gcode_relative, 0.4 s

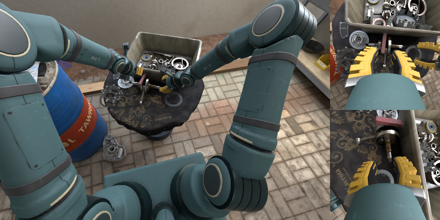R 577 -129 129, 50 49 -72, 86 -42 31, 38. L 624 10 219, 53 -32 -79, -52 -86 0, 31. Camera 76 -16 724, 50 -12 -86, -23 -97 0

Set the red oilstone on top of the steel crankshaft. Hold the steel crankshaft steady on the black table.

M2
